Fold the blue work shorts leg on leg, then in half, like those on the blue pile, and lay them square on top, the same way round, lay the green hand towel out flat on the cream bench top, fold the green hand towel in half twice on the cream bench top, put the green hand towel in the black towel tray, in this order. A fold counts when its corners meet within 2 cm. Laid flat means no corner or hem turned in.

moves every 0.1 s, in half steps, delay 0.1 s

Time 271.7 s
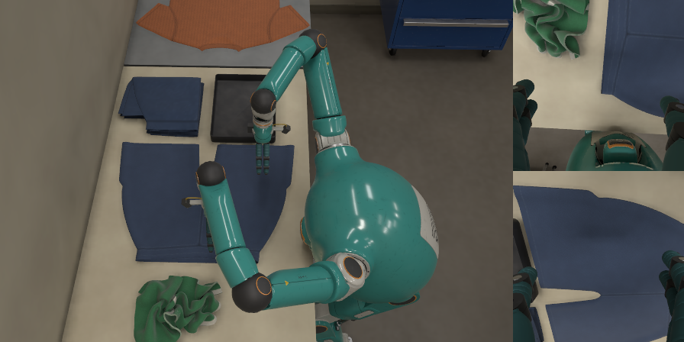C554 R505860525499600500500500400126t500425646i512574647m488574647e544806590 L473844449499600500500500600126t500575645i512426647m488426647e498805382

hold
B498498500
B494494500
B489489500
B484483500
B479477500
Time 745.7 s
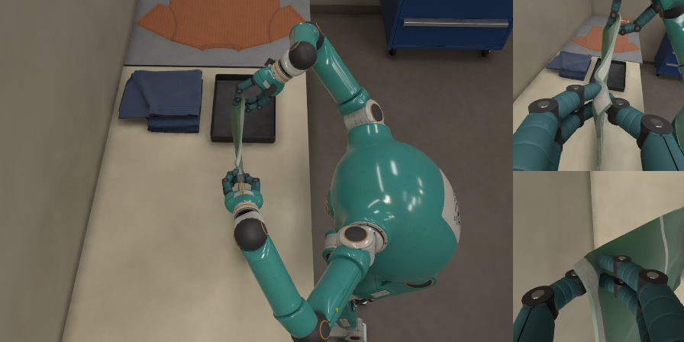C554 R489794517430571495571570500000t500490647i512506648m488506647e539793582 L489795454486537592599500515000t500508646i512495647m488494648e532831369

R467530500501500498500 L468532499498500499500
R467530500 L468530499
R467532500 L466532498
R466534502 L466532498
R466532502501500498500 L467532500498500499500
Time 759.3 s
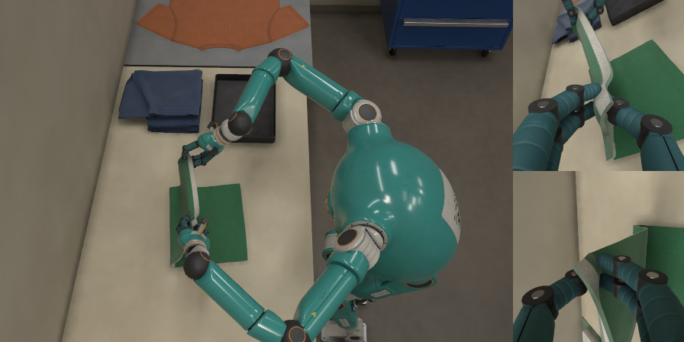C554 R446864520426566492566575507000t500490647i512506648m488505647e520828592 L454859459483552584585551486000t500508646i512495647m488495648e523852371

R540524505 L540524503492518518500
R538526504 L540526503494518519500
R536528503 L539528502494520519500
R534528502 L539528502494520519500
R533530504 L536528503494518519500
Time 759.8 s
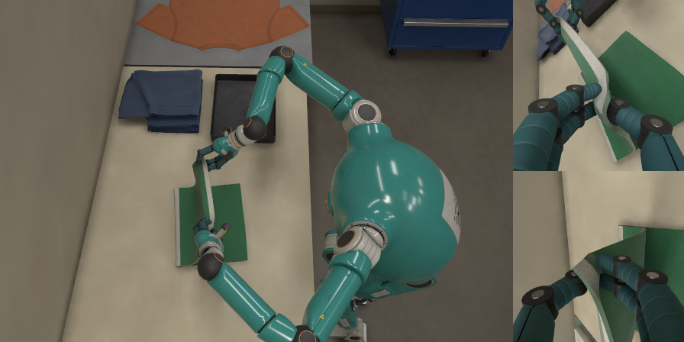C554 R457871521426566492566575507000t500490647i512506648m488505647e522829596 L465867460488555583570564468000t500508646i512495647m488495648e529850366

R533532504 L536530503493516521500
R531534503 L534536502493516521500
R530536502e502506505 L534538502493516521500
R530538502e501510507 L532542501495516522500
R528538502e498514504 L530544501495516522500
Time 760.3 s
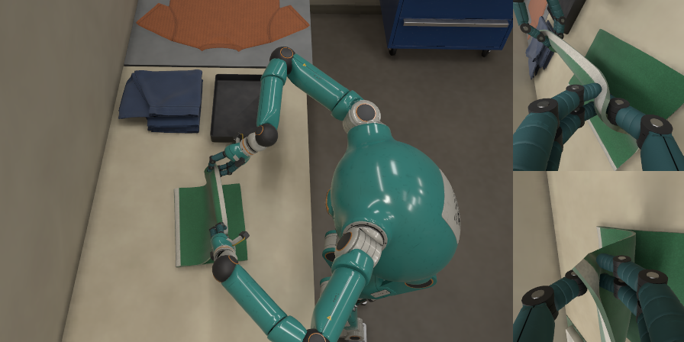C554 R465879522426567493566575507000t500490647i512506648m488505647e523833599 L474875461489558581552573455000t500508646i512495647m488495648e535848363

R527540503e497522503 L530546501493516521500
R527540503e497522503 L528546502493516521500
R525540503501500498500 L526548501495518522500
R523542502 L524548500493518521500e509500495
R521536503 L522544501494514519500e505500498
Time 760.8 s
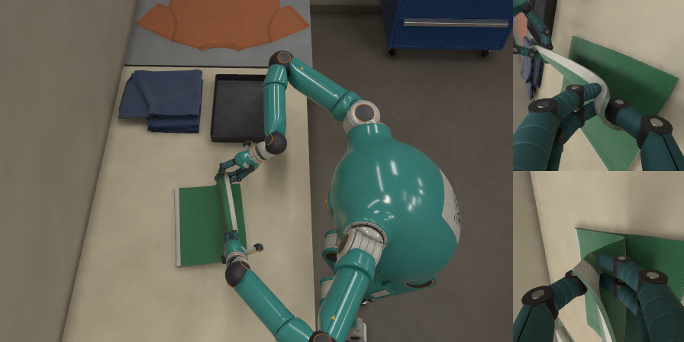C554 R473891523426567493567574507000t500490647i512506648m488505647e522838600 L483890461490561579525578443000t500508646i512495647m488495648e540847362

R516532503499500497500 L516540503495512515500e500504500
R513524501 L511530500495510511500e497506501
R509518500 L509520500497506507500e500508500
R504508500 L504512500e500504500
R502502501
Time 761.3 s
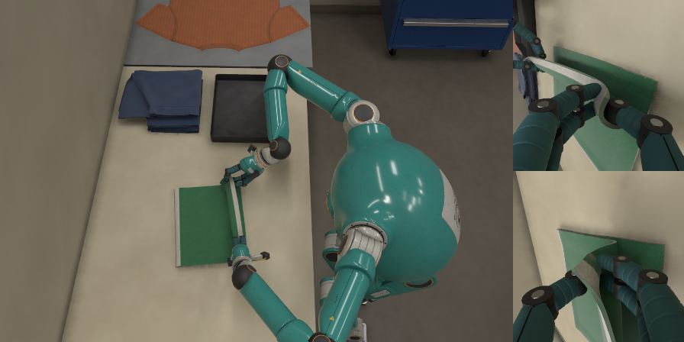C554 R477899523427568493568573507000t500490647i512506648m488505647e522842600 L486898462489563577511578438000t500508646i512495647m488495648e540848361

hold
L500500500500500500500
R498498499
R496494500 L496494498501498498500
R491488500 L490488498501496494500
R485482500 L481480498503492488500
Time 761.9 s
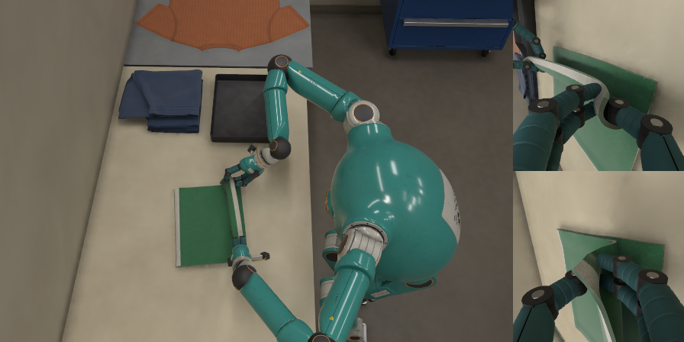C554 R476898523427568493568573507000t500490647i512506648m488505647e522842600 L486898462489563577511578438000t500508646i512495647m488495648e540848361

R479476497 L477474498505488485500
R475470497 L473468497506486483500
R470466498 L469464497506484481500
R469466497501500503500 L467462496507484479500
R469466497e500478491 L465464495507484479500
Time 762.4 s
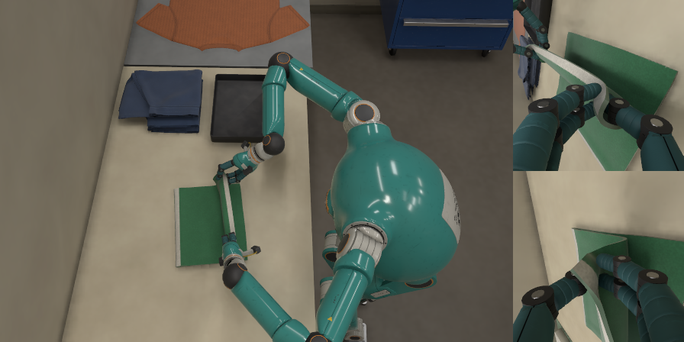C554 R470891522427568492568573507000t500490647i512506648m488505647e522839600 L479890461489561579529578444000t500508646i512495647m488495648e538849362

R469466497 L465466495508482477500
R469468497 L467466496508482477500
R469468497 L467466496505484478500
R468466499 L467466496506484481500
R468464499 L467464496506482481500
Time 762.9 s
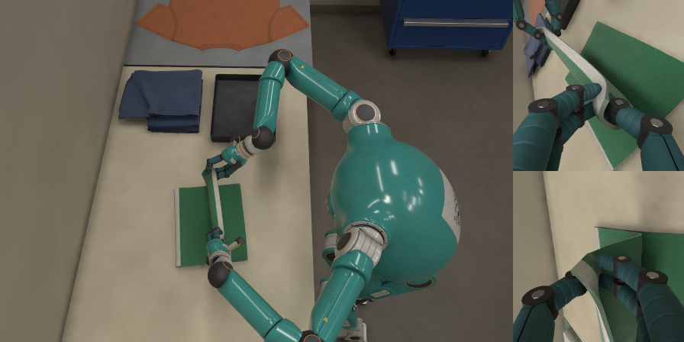C554 R462882521426567493567574507000t500490647i512506648m488505647e522834598 L471881460489557581551573455000t500508646i512495647m488495648e533852364

R469462497 L467462496507482479500
R469462497 L469462497507482479500
R469462497e499480488 L469462497507482479500
R469462497e498480486 L469464497507482479500
R468464499e497488488 L467464496506482481500
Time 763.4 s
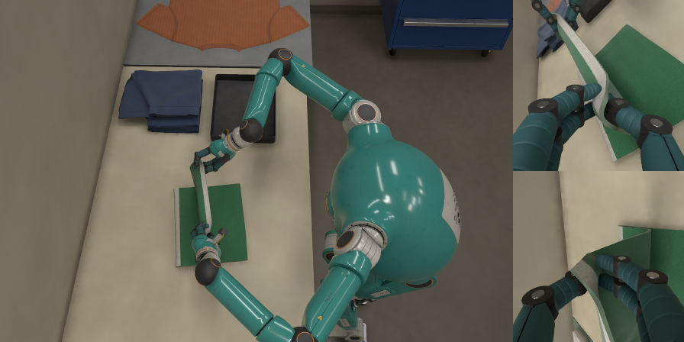C554 R453871520426567493567574507000t500490647i512506648m488505647e521830595 L461870459486553583573562472000t500508646i512495647m488495648e528853367

R466466498e495492487 L467468496506482481500
R464470497e494490484 L465470495507482479500
R462474496 L463474494507482479500
R460478497 L460480495506482481500
R456484495 L458486496506482481500
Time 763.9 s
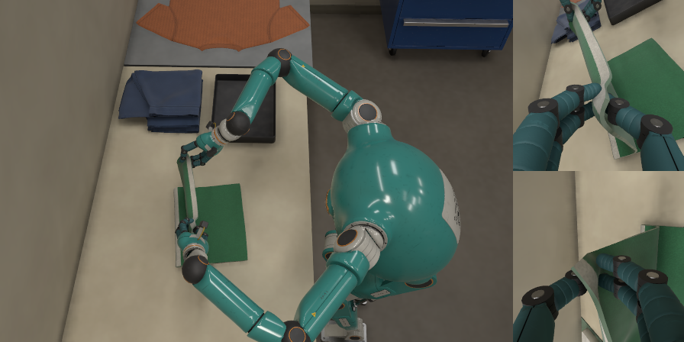C554 R443862519427567493567574507000t500490647i512506648m488505647e520827590 L451861458483550585587548490000t500508646i512495647m488495648e522852371

R453490496 L456492495507482479500
R450502495501500503500 L450498495507484479500
R443510494500500504500 L443504494508486477500
R437520493 L437512493506486476500e461508537
R433526494498500504500 L433516494505486478500e459506543
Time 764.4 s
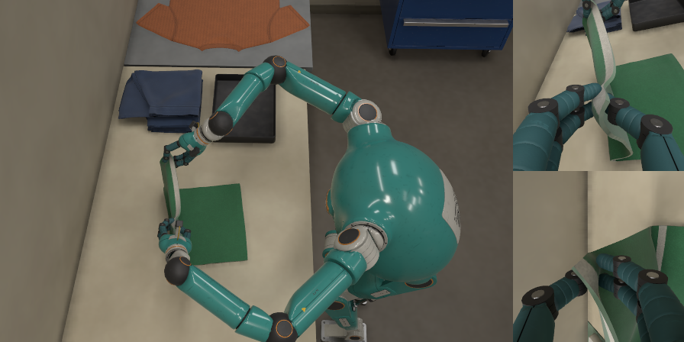C554 R430861518426567493566575507000t500490647i512506648m488505647e515829583 L438859457480548585596529506000t500508646i512495647m488495648e514855377

R439528494500500504500 L437516493506488481500e463506543
R450526495500500504500 L448516494505490485500
R462522496 L460512495502492490500
R473516497 L473510497501494492500
R486506498 L486506498
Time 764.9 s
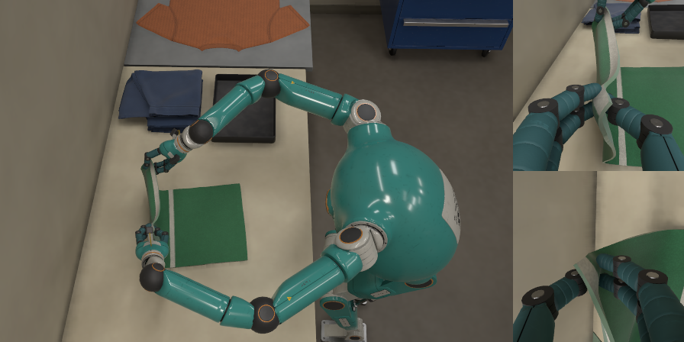C554 R414868516424565493565576507000t500490647i512506648m488505647e510835574 L422863455480547586598512517000t500508646i512495647m488495648e504856389

hold
hold
hold
hold
hold
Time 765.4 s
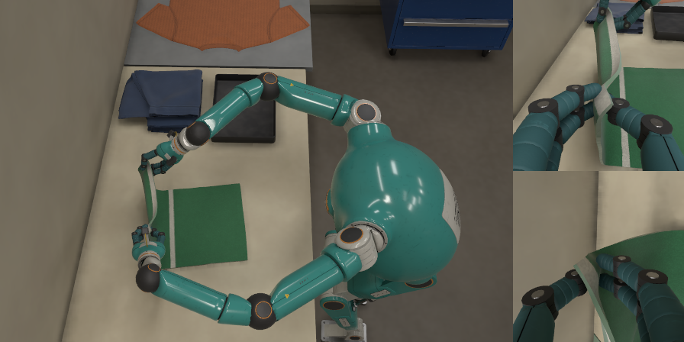C554 R412868516424565492564576507000t500490647i512506648m488505647e510836573 L421864455479547586598510518000t500508646i512495647m488495648e503856390

hold
hold
hold
hold
hold
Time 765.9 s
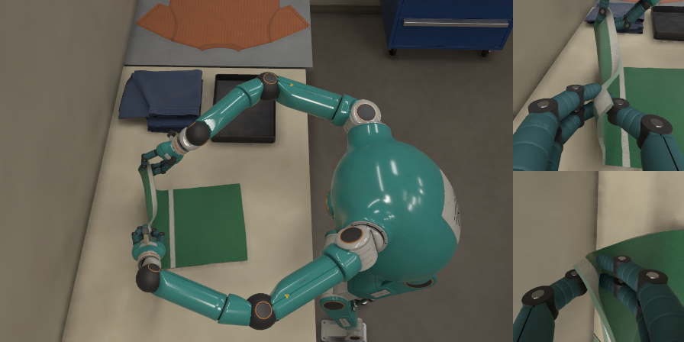C554 R412869516424565492564576507000t500490647i512506648m488505647e510836573 L420864455479547586598510518000t500508646i512495647m488495648e503856390

hold
hold
hold
hold
hold
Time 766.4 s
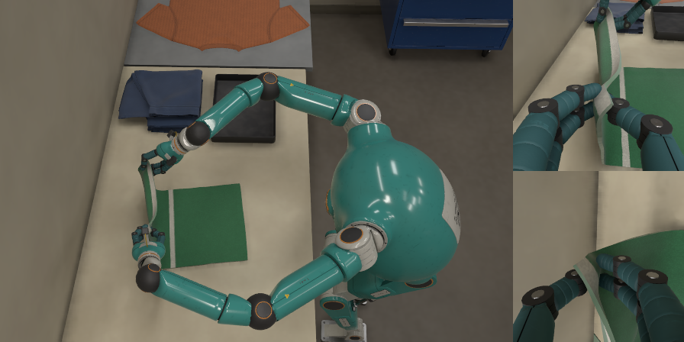C554 R412869516424565492564576507000t500490647i512506648m488505647e510836573 L420864455479547586598510518000t500508646i512495647m488495648e503856390

hold
hold
R505494502 L506496501499500502500
R513488501 L514492502498502504500
R521482503 L523486502499504506500
R530478502 L528484502498506510500
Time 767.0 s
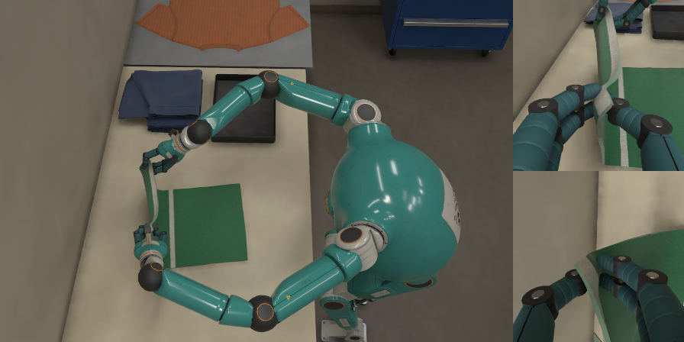C554 R414867516424565493564576507000t500490647i512506648m488505647e510835574 L423863455479547586598512517000t500508646i512495647m488495648e504856389

R535474505 L537482501495506511500
R541472506499500497500e517472525 L542480504496508514500
R544474505 L545482503496508514500
R544476505 L545486503495508515500e530484468
R541482506502500496500 L542488504495510515500
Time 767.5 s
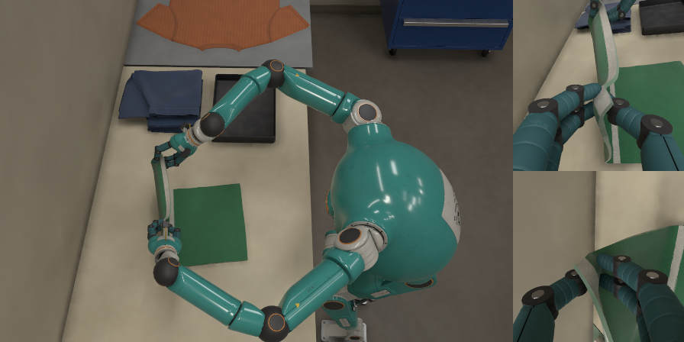C554 R425860517424565492565576507000t500490647i512506648m488505647e514830580 L433858456479548585596524511000t500508646i512495647m488495648e511855381

R540486505 L542492504495510515500
R537494506499502497500 L539496502495510515500
R535500505 L537500501496512514500
R535504505 L534504502496512514500
R533508504 L534510502494512513500
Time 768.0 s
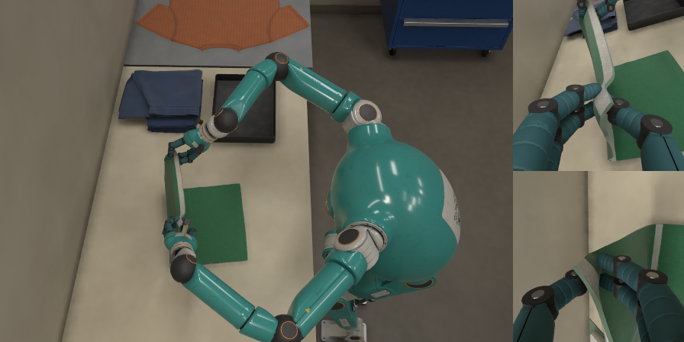C554 R436858519426566493566575506000t500490647i512506648m488505647e518827586 L444857457480549585592539500000t500508646i512495647m488495648e518852374

R531514505 L532514501495514511500
R531518503 L531520503495514511500
R529524504 L530526502494514513500
R529528504e507502514 L528528502494514513500
R527534503e505506513 L528534502495512511500
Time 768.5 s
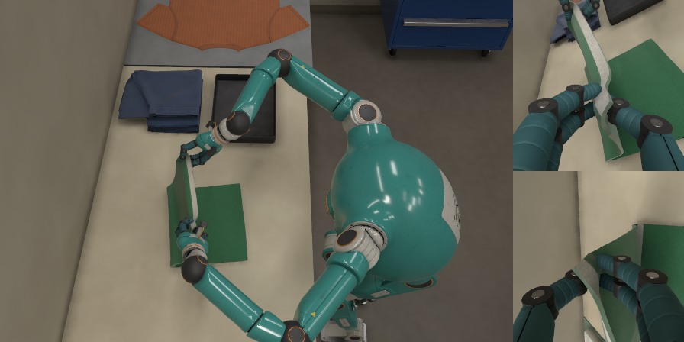C554 R444862519426566493566575506000t500490647i512506648m488505647e520828591 L452861458484551585587548488000t500508646i512495647m488495648e523852370

R525536503e503512512 L526538501495512511500
R521538503e501516512 L522538501493512510500
R516534503e500514509 L517532501494510508500
R512528503e500508504 L513526499497508507500
R508520501 L509518500
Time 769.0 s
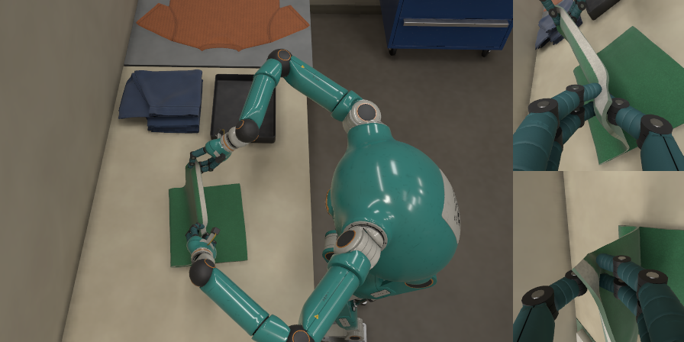C554 R450872520426566493566575506000t500490647i512506648m488505647e521831594 L459872459488554583579556475000t500508646i512495647m488495648e526854368

L503508499499502502500
R500504500
hold
hold
hold
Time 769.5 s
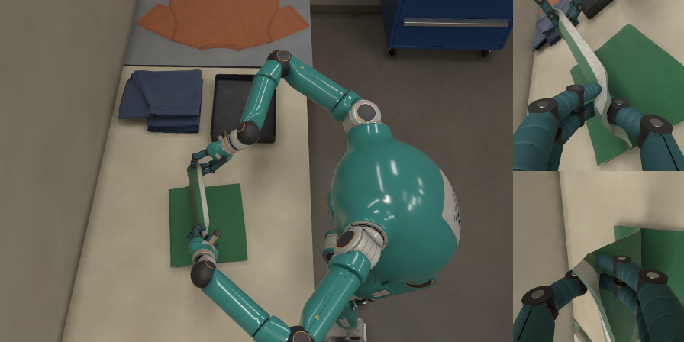C554 R451874520426567493566575506000t500490647i512506648m488505647e520831594 L460874459488554583577557474000t500508646i512495647m488495648e527854368

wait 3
R502500501 L503500499
R504502502 L504504500498502504500
R508506501 L509508500498504505500
R512512503 L513512501496508509500
R516516503 L517516501496510514500
R521520503 L522520501495512515500
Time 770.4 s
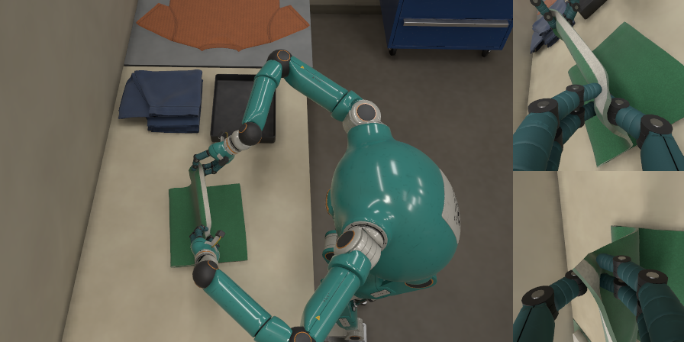C554 R452875520426567493566575506000t500490647i512506648m488505647e521832595 L461875459489555583575559471000t500508646i512495647m488495648e528854367

R525524503 L525522503494512517500
R525526503501498498500 L527526503494514519500
R525526503 L527526503494514519500
R525526503 L525526503494514519500
R527526503 L526526501494514519500
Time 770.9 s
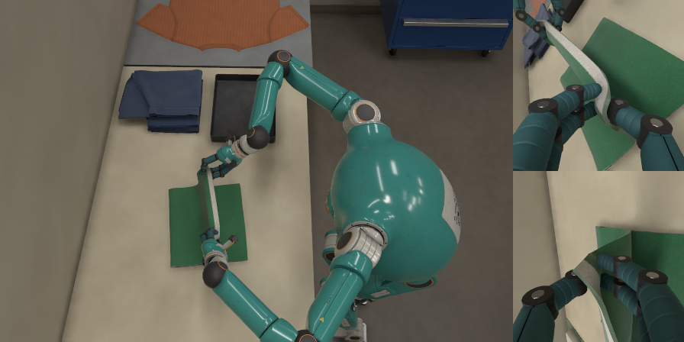C554 R459882521426567492567574507000t500490647i512506648m488505647e521835597 L468882460489558581559569458000t500508646i512495647m488495648e532854365

R527526503 L528526502494514517500
R525526503e502506505 L527526503494514517500e514484493
R525526503 L527526503494514519500e514488493
R527524503 L528524502495514520500e517492492
R527526503501500498500 L528526502496514518500e513492495
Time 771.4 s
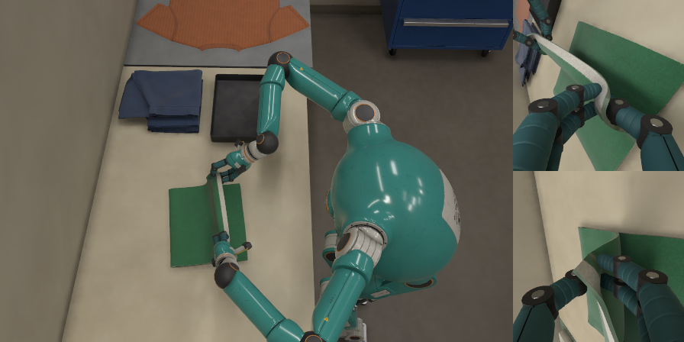C554 R466890522426567492567574507000t500490647i512506648m488505647e522838599 L476890461489561579539575447000t500508646i512495647m488495648e535852363

R525528503 L527528503494514517500
R525530503499500497500 L527528503494514517500
R528530502 L528528502494514517500
R525530503501500498500 L528530502495514515500
R521530503 L523528502496512514500
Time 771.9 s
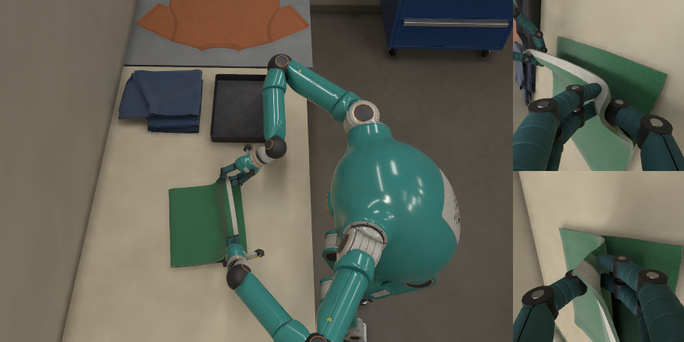C554 R474897523427568492568573507000t500490647i512506648m488505647e522842600 L483897462489563577518578439000t500508646i512495647m488495648e539850361

R515524500501500498500 L517524501496508509500
R513518501500500496500 L513518501498506505500
R506508501 L506510501498504504500
hold
hold
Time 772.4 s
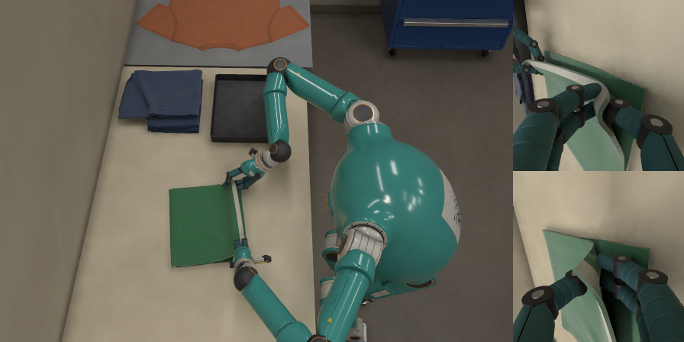C554 R478903523429570493569572507000t500490647i512506648m488505647e521846600 L487903462490564576507577436000t500508646i512495647m488495648e540851361

R500500500
Rt500516492
Rt500510495i500493496m500496497 L503498499t500492495i500504497m500505496
R502498501t500497498i500506498m500508499 L503498499498498499500t500505498i500492499m500493498
R504498500501500498500t500488499i500515499m500516500 L503498499t500514499i500484500m500484499
R504496500t500486499i500516499m500516500 L503498499498500499500t500516500i500483500m500483499
R503496499499500497500i500514500m500513501 L503498497t500513501i500487501
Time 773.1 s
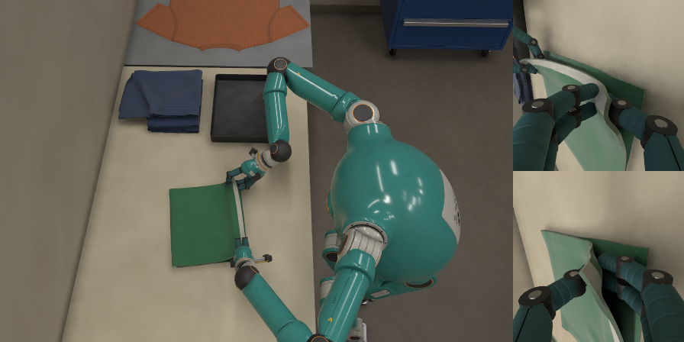C554 R478903523429570493570571507005t500488645i512510646m488511646e521845600 L488903462489565575508576436004t500511645i512490646m488490646e540850361

R502498501t500495500i500506500m500505500 L503498497t500506500i500494500m500494500
R502498501501500498500 Lt500501500
hold
hold
hold
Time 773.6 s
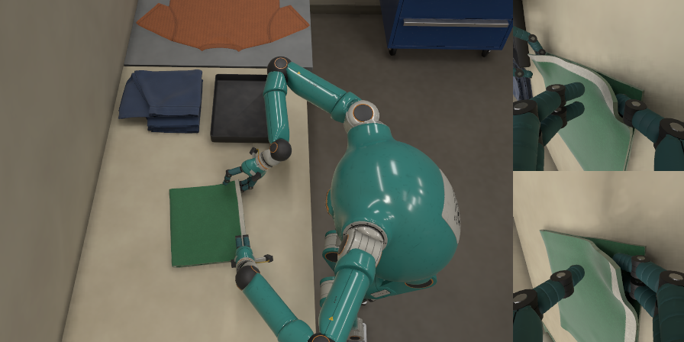C554 R479902523430572493571570508028t500477645i512522647m488522646e521845600 L489903462490565575508576435029t500523645i512478646m488478646e541848361

R508500501500500496500e502490501 L507498499496500500500
R516500503501500492500e503486503 L514498498494500499500
R526498505500500489500e504486500 L522496495492500499500
R531496505500500485500 L526496492489500500500
R531492503502500481500 L526494492487502499500
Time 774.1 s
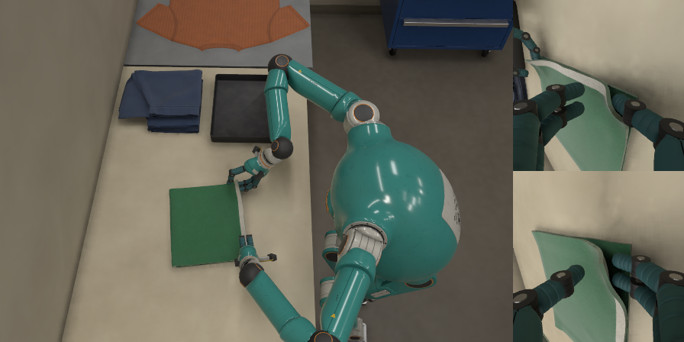C554 R483902524435576493576565508028t500477645i512522647m488522646e522842600 L492902461490569571508572431028t500523645i512478646m488478646e542844361

R527490503501502478500 L519490493486502498500
R515490500498508479500 L509488495486500498500
R505486498497514483500 L503486497486500498500
R503482497494516484500 L501482498487500499500
R502476495493518486500 L499476497487500499500
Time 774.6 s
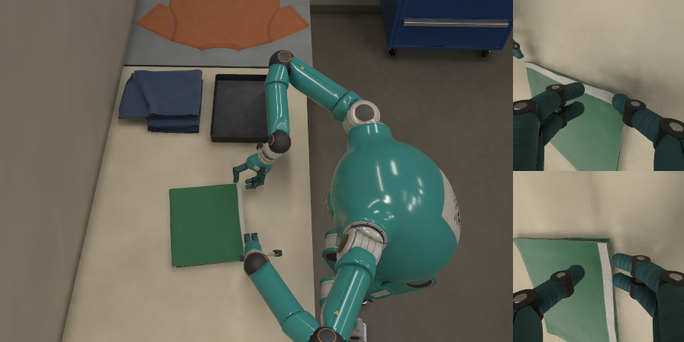C554 R489899524450586496586550501028t500477645i512522647m488522646e523838600 L496899459491578562509562422028t500523645i512478646m488478646e542840362

R503472493493518486500 L496472498487500499500
R500470489494516484500 L494468499487500499500
R499466488494516484500 L494466499487500499500
R499462487493516486500 L494462499488500497500
R499462487494516489500e497476483 L491464500488500497500
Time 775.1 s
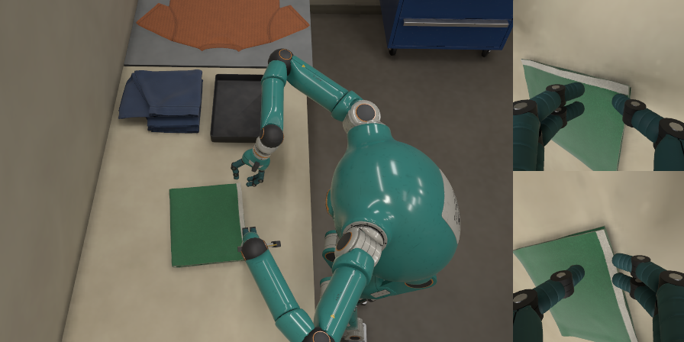C554 R489891521462592497591537483028t500477645i512522647m488522646e522833597 L495891458492585552510553416028t500523645i512478646m488478646e537844363

R499466488496512489500e498474484 L493468501490502498500
R498474490497510492500e497486488 L493474501494502499500
R500482491498506495500e497492492 L495482502496500500500
R500490496499502497500 L497490501
hold
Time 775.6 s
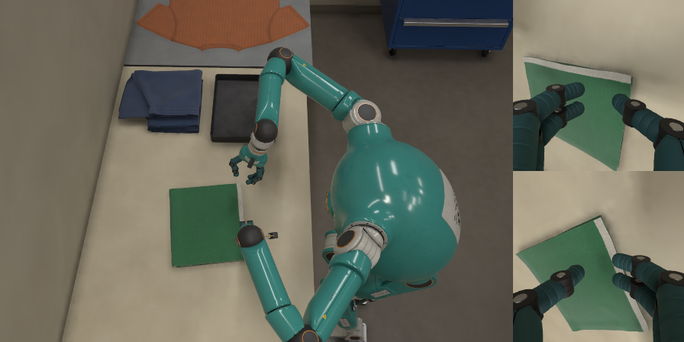C554 R490883518469595497592529474028t500477645i512522647m488522646e521829594 L493883458494589546510547412028t500523645i512478646m488478646e530848366

hold
hold
R499500497499504497500t500491500i500509500m500509500 L492500503498500499500t500509500i500491500m500492500
R499500493499510497500t500485500i500515500m500515500 L481500507496500500500t500515500i500485500m500485500
R497502488497514497500 L472500514494500499500
R497502483498516495500t500492500m500509500 L466500517492500499500m500491500
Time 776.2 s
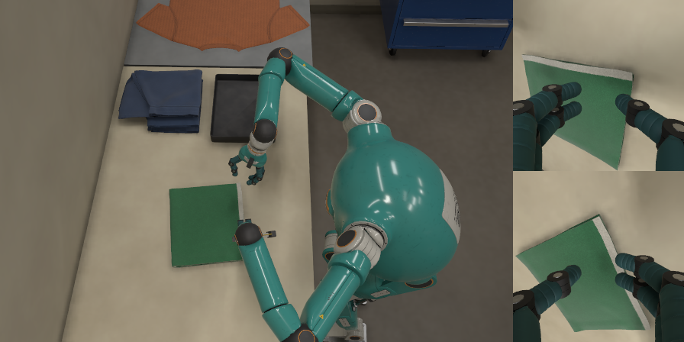C554 R489883518470595497592528472035t500473645i512525647m488525646e521828593 L492883459494589545510546412035t500527646i512474646m488475647e527850368

R496502480496520494500 L459500519489500500500
R497502477496524494500 L453500521487500499500
R497502477496526494500 L450500523487500499500
R495502478496524494500 L452500524487500499500
R495504478497524492500 L454500523487500499500
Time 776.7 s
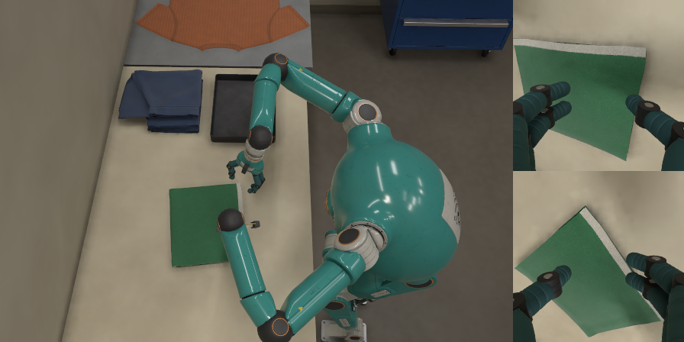C554 R489884512476597500585521451057t500462645i512537647m488537646e517828586 L479883464495593536511536407057t500538645i512463646m488463647e511856380

R495504478495524491500 L454500523489500500500
R495504478494524493500 L454500523488500501500
R496506480496526494500 L455500521487500501500
R496506480496526494500 L457500522487500499500
R496506480496524494500 L459500523489500500500
